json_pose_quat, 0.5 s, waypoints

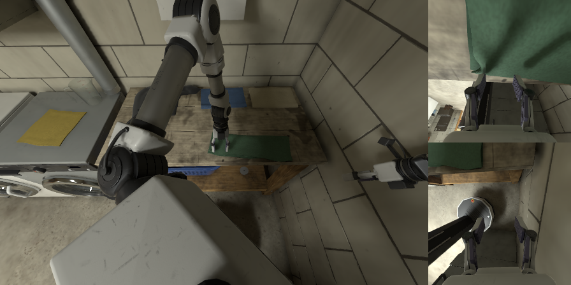R 584 -184 1040, 0 26 -97, 72 -67 -18, 60. L 399 295 900, -24 -24 -94, 72 -70 -1, 55. Camera 107 50 1550, 39 38 -84, 70 -72 0
{"right": {"position": [0.584, -0.184, 1.040], "rotation": [0.121, -0.913, -0.386, -0.052], "gripper": 0.060}, "left": {"position": [0.399, 0.295, 0.900], "rotation": [0.064, 0.907, 0.383, -0.160], "gripper": 0.055}}

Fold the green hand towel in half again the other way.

{"right": {"position": [0.584, -0.185, 1.040]}, "left": {"position": [0.403, 0.291, 0.886], "rotation": [0.066, 0.907, 0.383, -0.159]}}
